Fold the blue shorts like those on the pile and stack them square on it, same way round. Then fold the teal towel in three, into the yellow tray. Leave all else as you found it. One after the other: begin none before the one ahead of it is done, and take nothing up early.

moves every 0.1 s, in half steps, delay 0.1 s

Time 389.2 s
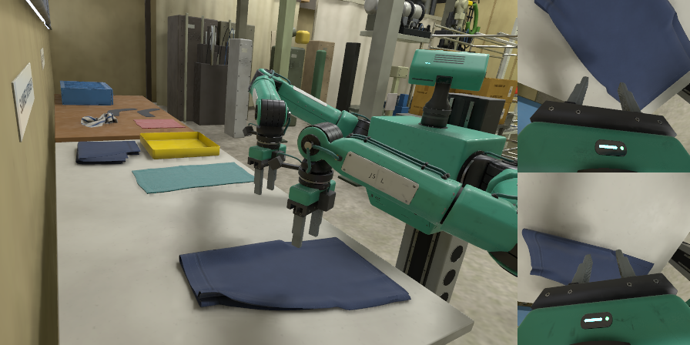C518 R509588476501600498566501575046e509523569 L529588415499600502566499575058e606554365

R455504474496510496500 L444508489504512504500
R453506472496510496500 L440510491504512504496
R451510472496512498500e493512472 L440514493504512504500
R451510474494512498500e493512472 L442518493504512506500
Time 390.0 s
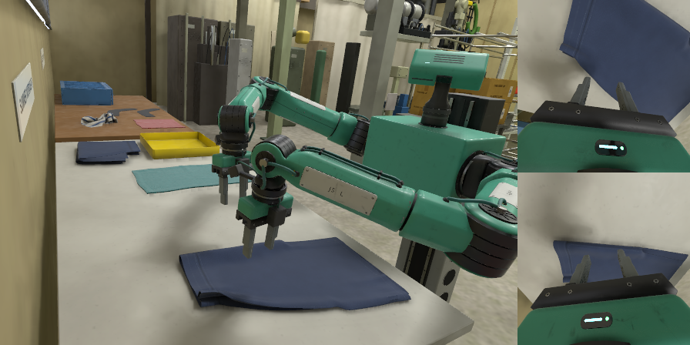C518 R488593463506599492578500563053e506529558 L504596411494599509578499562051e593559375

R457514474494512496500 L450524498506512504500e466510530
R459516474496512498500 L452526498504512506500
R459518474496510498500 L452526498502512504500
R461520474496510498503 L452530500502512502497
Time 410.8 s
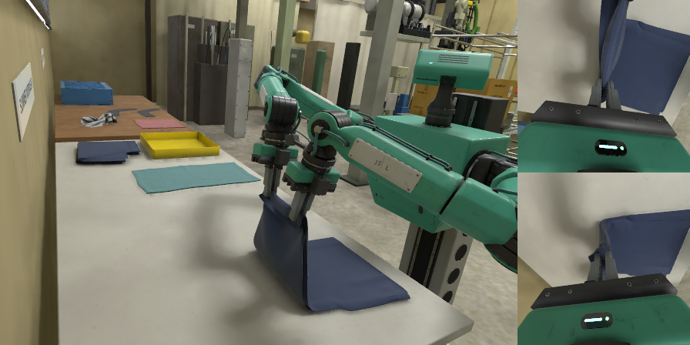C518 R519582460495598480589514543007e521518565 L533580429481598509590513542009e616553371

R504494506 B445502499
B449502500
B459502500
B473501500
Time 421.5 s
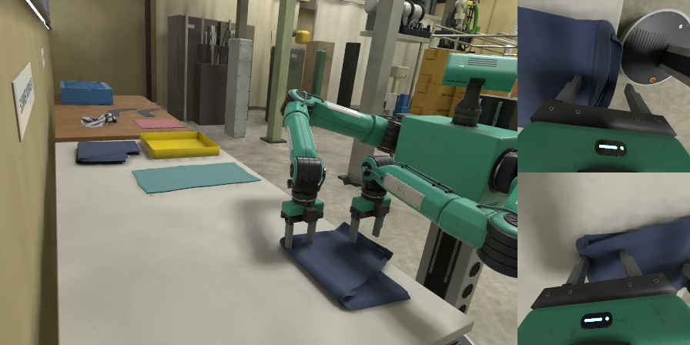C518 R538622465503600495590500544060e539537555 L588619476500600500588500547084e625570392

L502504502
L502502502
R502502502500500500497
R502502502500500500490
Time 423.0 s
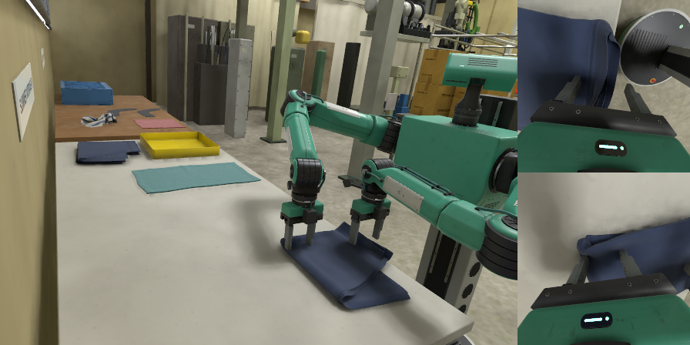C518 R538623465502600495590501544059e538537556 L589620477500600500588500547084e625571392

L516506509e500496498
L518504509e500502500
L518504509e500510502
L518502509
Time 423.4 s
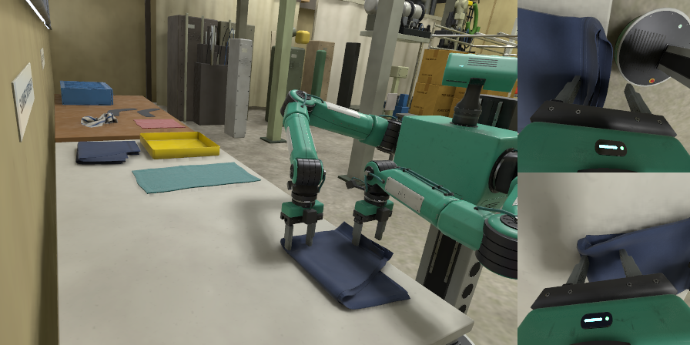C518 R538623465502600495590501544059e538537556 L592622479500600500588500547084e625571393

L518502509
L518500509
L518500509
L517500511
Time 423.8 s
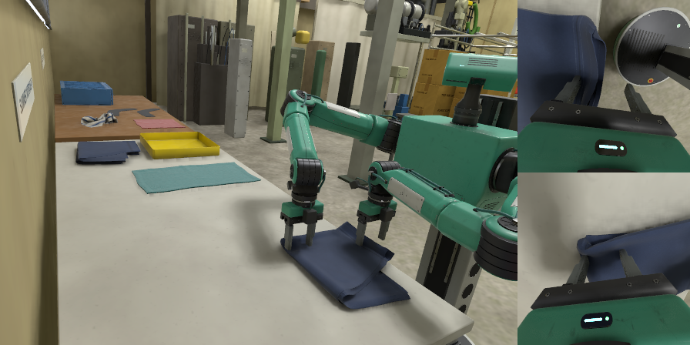C518 R538623465502600495590500544059e538537556 L596622481500600500588500547084e624572393

L517500511
L518500509
L518500509
L517502511
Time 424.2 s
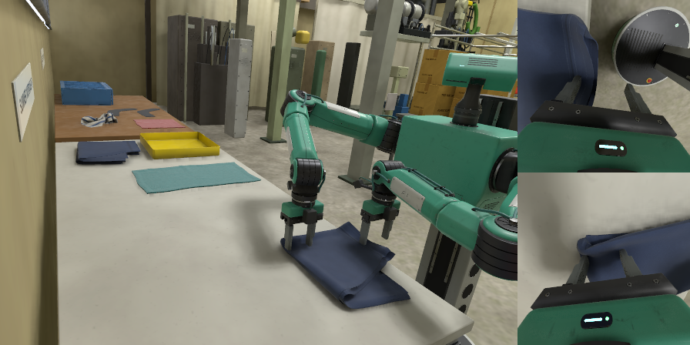C518 R538623465502600495590500544060e538537556 L599622482500600500588500547084e624572394

L517502511
L518504509
L516508507
L512512507
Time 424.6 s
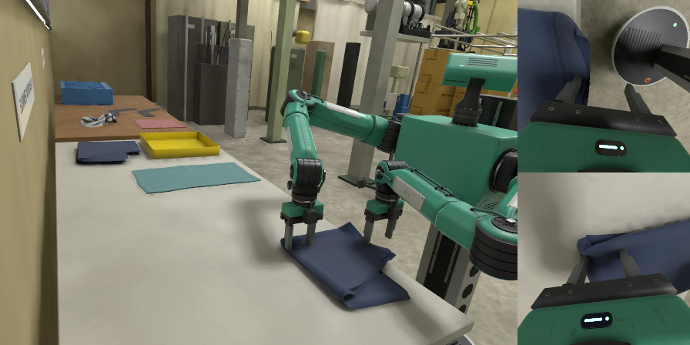C518 R538623465502600495590500544060e538537555 L602623484500600500588500547084e623573395

L508514504
L504514502
L502510500
hold
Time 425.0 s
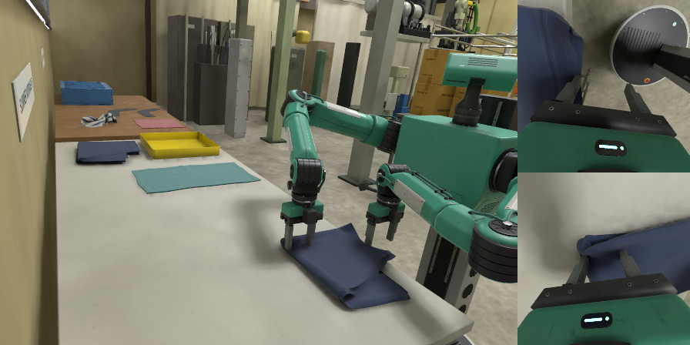C518 R538623465502600495590500544060e538537555 L604626485500600500588500547084e623575395

hold
hold
hold
L510496506
L518490509
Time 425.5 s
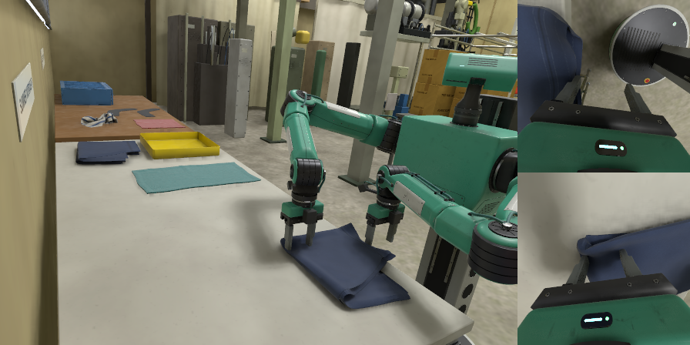C518 R538623465502600495590500544060e538537556 L604626485500600500588500547084e623575395

L519480511
L516468509
L510450500
L506436492500500500497
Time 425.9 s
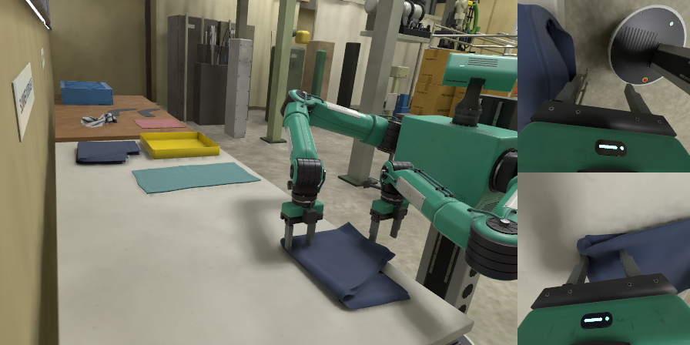C518 R538623465502600495590500544060e538537555 L607621487500600500588500547084e622572396

L503440480
L498454468502500500497
L488462451
L479466439502502502497
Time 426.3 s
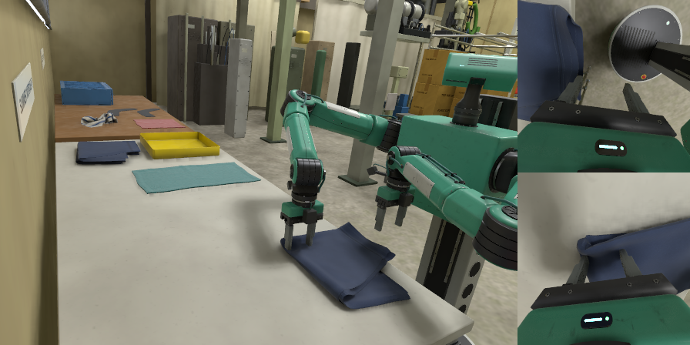C518 R538623465502600495590500544060e538537555 L607609481500600501588500547078e627565390

L469470428
L464474422500502500496
L462480422502500500500
L460486424
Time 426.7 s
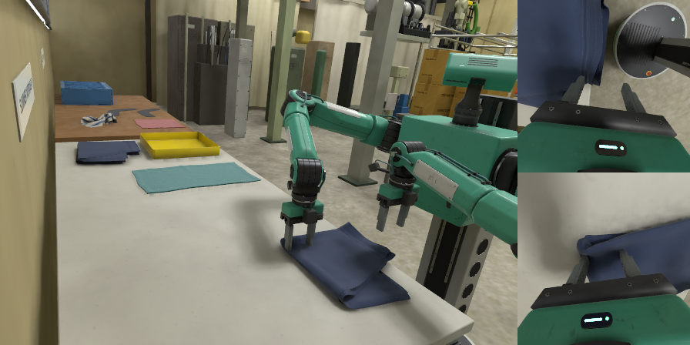C518 R538623465502600495590500544060e538537556 L600603465499600502589500546071e640563380

L457492430500502502500
L457496438500502502496e531494483
L455498442
L451500444500502502500
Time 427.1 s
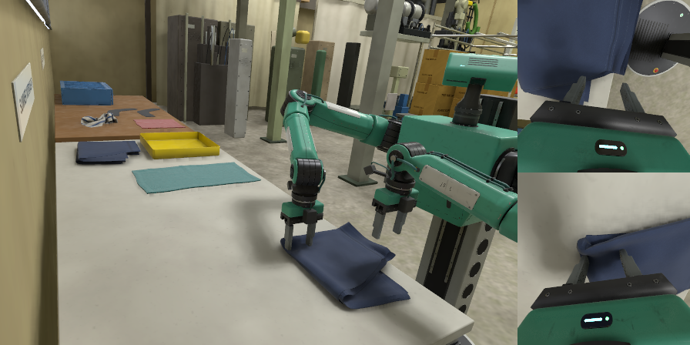C518 R538623465502600495590500544060e538536555 L591601450499600504589499545067e647562376

R502504502 L449502443
L447502443500502500496
L445504445
L443504447500502502500
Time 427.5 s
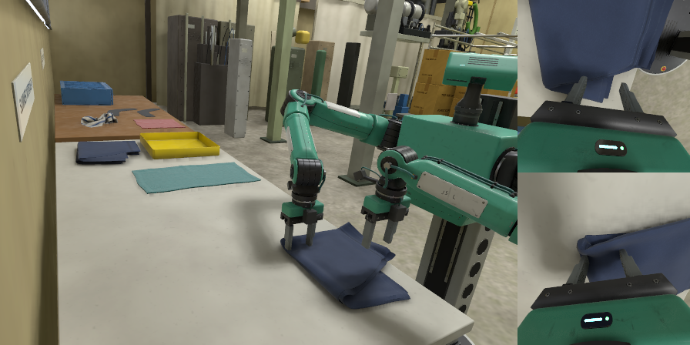C518 R538623465502600495590501544060e538537555 L579602438499600504590499544063e649563375

L444504449
L446506453500502502497
L450510457
L456514464
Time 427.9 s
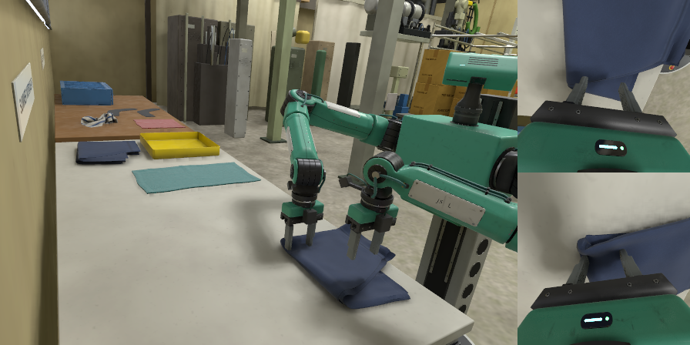C518 R538623465502600495590501544060e538536555 L567604427498600505591499542060e646565377

L463522472
L473528479e488508507
L483526485e494506504
L488518491
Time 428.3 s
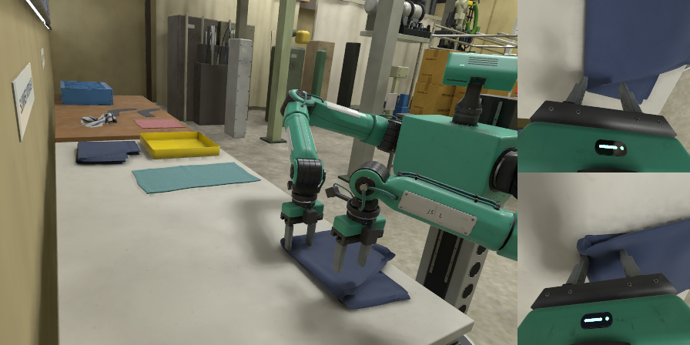C518 R538623465502600495590500544060e538537555 L560609420498600505590499543060e644566378

L494508498
hold
hold
hold
hold
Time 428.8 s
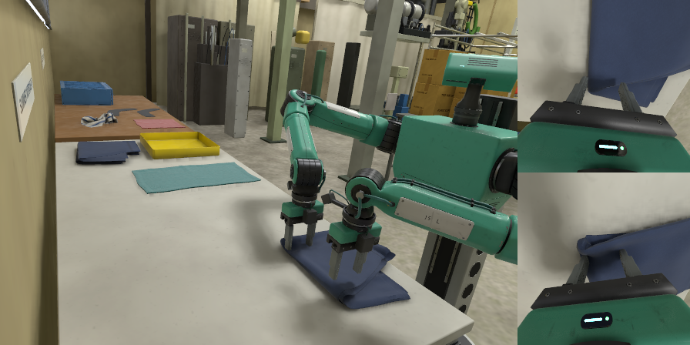C518 R538623465502600495590500544060e538537556 L558611420498600505590500543060e644567378

hold
L500498502
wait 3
L502502504
R502504502 L502504504
L502510504
L500514506
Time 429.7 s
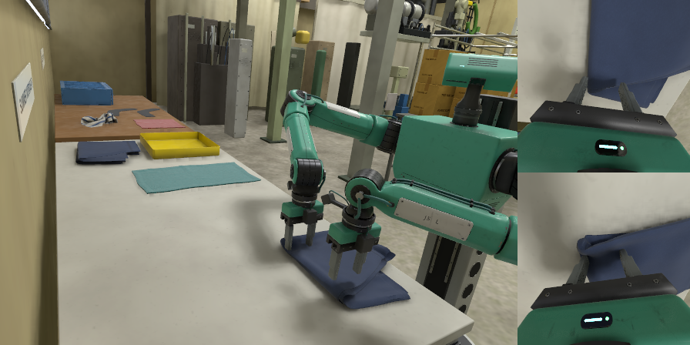C518 R538623465502600495590501544060e538537556 L559611420498600505590500543060e643567378

L500516506
L502516506
L502516504
L502518502
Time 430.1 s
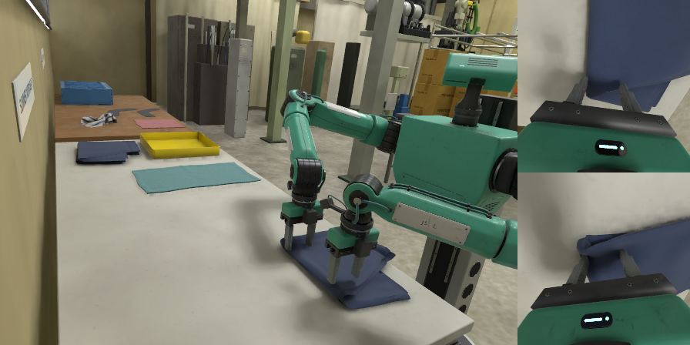C518 R538623465502600495590500544060e538537556 L558615421498600505590500543060e643569379

L502518500
L502518500
L500516502
L500516502
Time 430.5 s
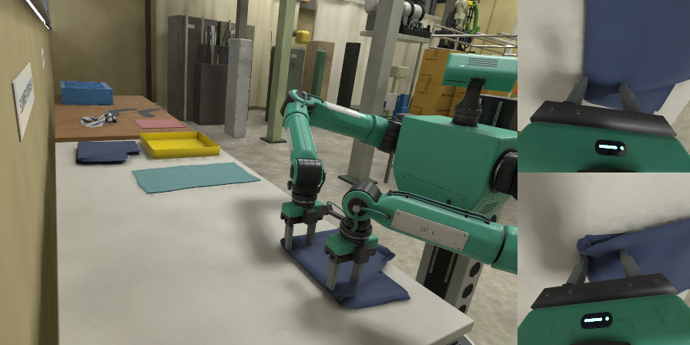C518 R538623465502600495590501544060e538537556 L559620421498600505590500543060e644571379

L500512502
L502510502
hold
hold
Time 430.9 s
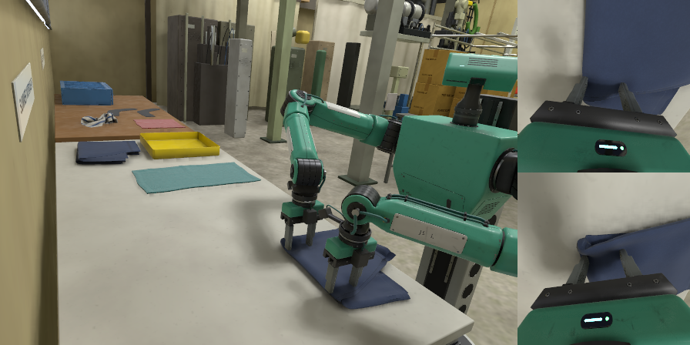C518 R538623465502600495590501544060e538537555 L558621421497600504590501543060e644572379

R504504502502500498495 L506508502500500498494
R506504504502500498490 L508506502500500498490
R506504504500500500500 L508506504
R506504504500500500494 L508506504502500498493
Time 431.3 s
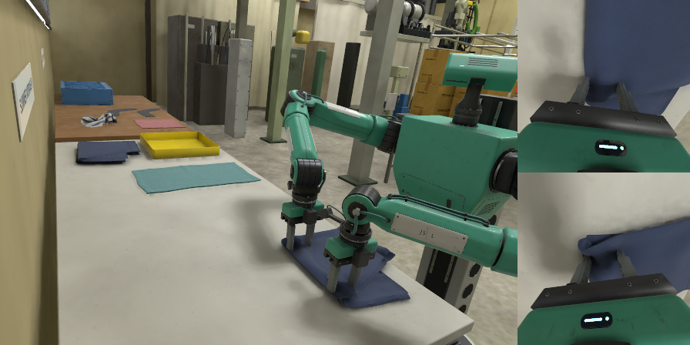C518 R539623465502600496590500544050e538537555 L559621421497600504590501543051e644572378

R508504504 L510506504
R508504504500500500494 L510506502500500498494
R508504506 L510506502
R508506506500500498494 L510506502500500498494
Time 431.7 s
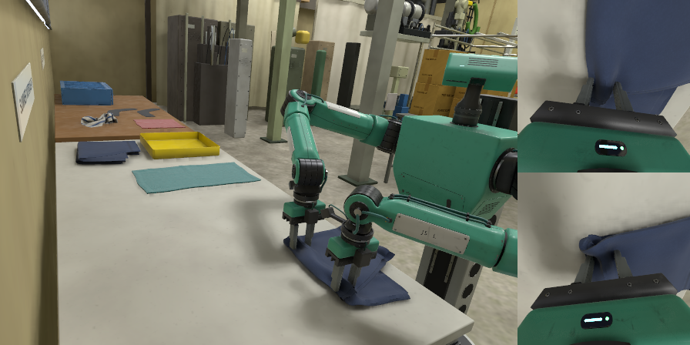C518 R540623465502600495590501544039e538536556 L560621422497600504591501542039e645572378

R508506506 L510506504
R508506506502500500494 L508506502500500498494
R508506506 L508506502
R506508506502500500493 L510508502500498498494
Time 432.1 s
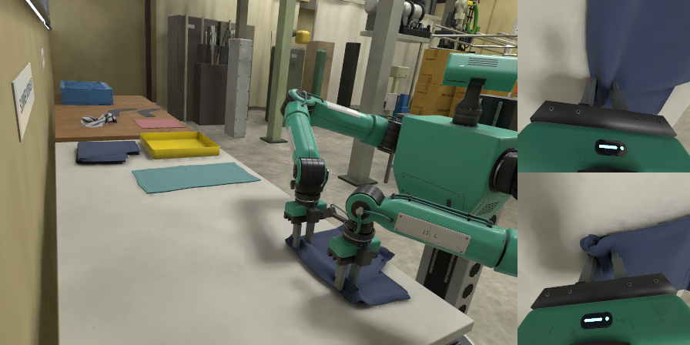C518 R541622466502600495590501544028e538536556 L561621422497600504591501542028e645572378

R506506506 L510508502
R508508506500500498494 L510508502500500496493
R508508506 L510508502
R508508506502500498490 L508508504500500498491
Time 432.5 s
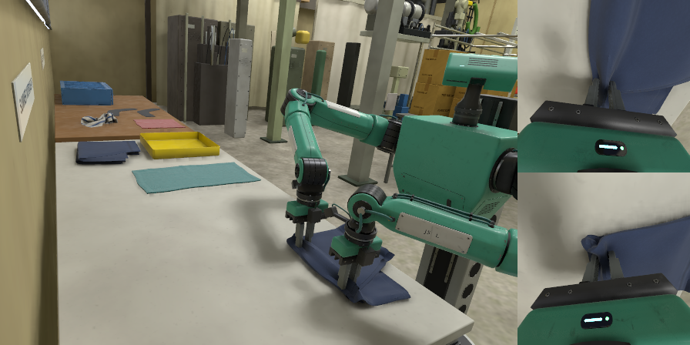C518 R542622467502600494590501544020e538536557 L562621423497600504591501542018e646572377

R508508506502500500490 L508508502500500498491
R506510504502500500493 L508512500500500498493
R504510504502500498493 L506510500500500498493
R504510504502500498494 L506510500500500496494
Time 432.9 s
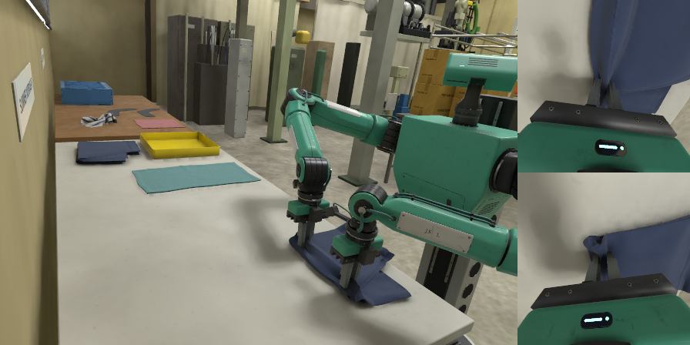C518 R542622467502600495590501544013e538536557 L562620423496600504591502542012e646572377

R504510504502500500493
R504510504502500500494
hold
hold
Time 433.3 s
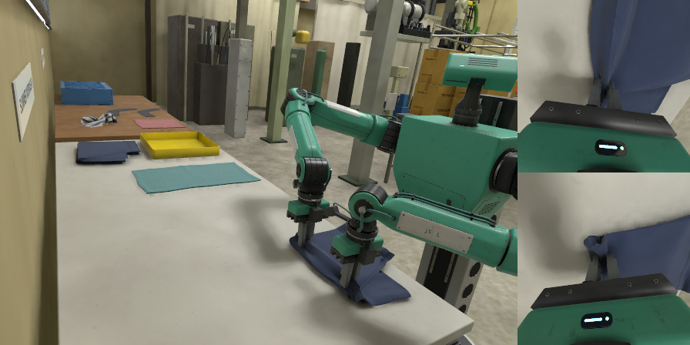C518 R543622467502600495590501544012e538535557 L563620423497600504591501542012e646572377

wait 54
R504506504 L504508500
R504502504 L504504500
R504496504 L506496500
R504488504 L506488502
R504478504 L506478502e498488500
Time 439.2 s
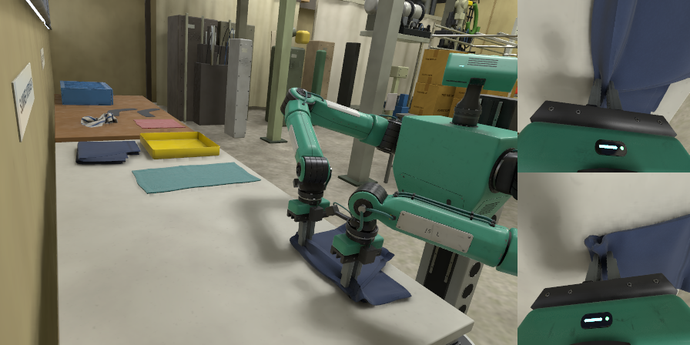C518 R543621467502600495590500544012e539535558 L563619423498600505591500542011e646572377

R504472504 L504470502e496480500
R504464504 L504464502
R504460504e506480504 L504460502
R506456504e506478504 L506456502
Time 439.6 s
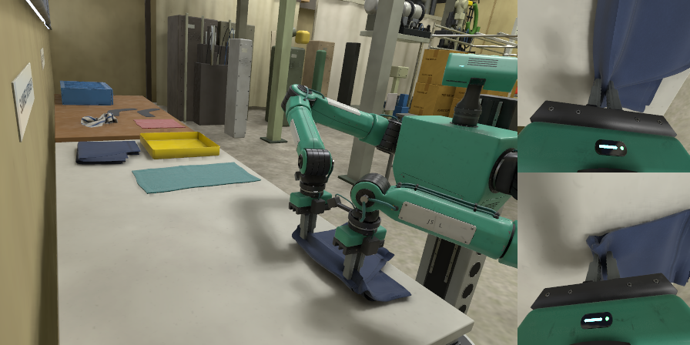C518 R543614468502600495590500544011e540531559 L564612424498600505591500542011e646567377

R508454504e506478506 L508454504
R508452506e506480506 L508452506
R508454506e506480508 L508452506
R510454506 L510452506
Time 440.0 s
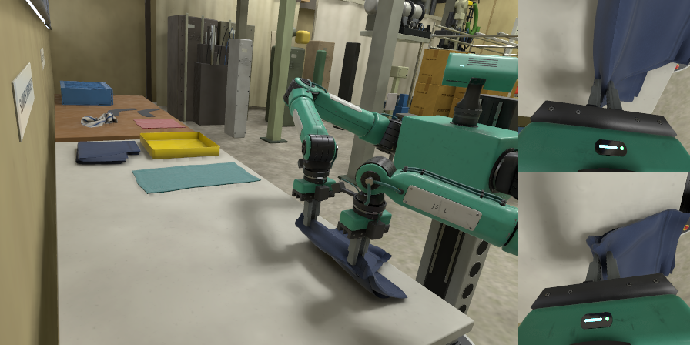C518 R545604468502600495590500544011e541525561 L565602424498600504591500542011e646563377

R512452509 L512454507
R514452509 L512454507
R514454509 L514454507
R512454507 L512452507
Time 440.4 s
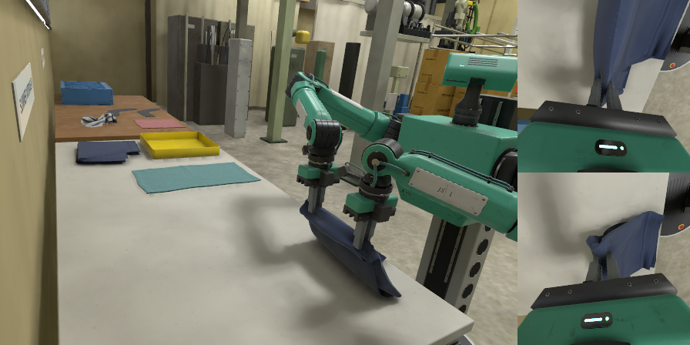C518 R547594470502600495590500544011e542521563 L567593426498600505591500542011e646559376

R510454506 L512452507
R510452506 L510454506
R508452506 L508454504e504462500
R506452506e510480502 L506452504e504450502
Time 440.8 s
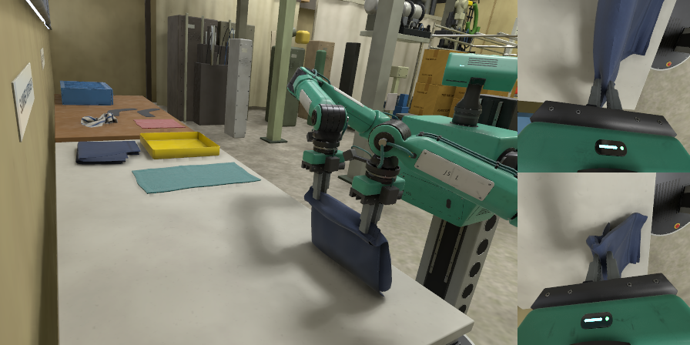C518 R549584470502600496590500544011e544517565 L569583427498600505591500542011e646553377

R504452504e510478502 L504450502e502458504
R506452504 L504452502e500470504
R504452504 L504452502e500464506
R504452504 L504452502500498500500e504456506
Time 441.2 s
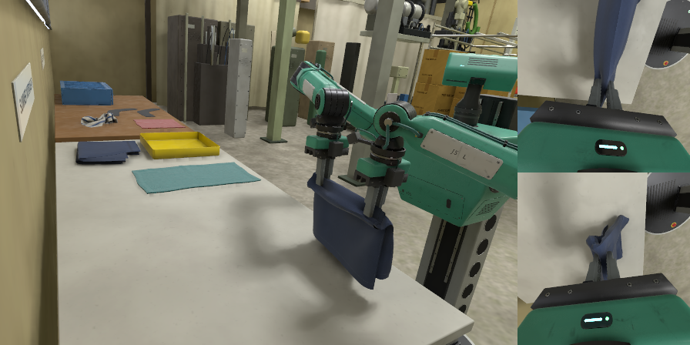C518 R550574471502600496590500544011e546512566 L570573427498600505591500542011e647544378

R504452504 L504452502e504462506
R504452504 L504452502e498472508
R504452502 L504452502e500466510
R502454502 L502454502e501456512
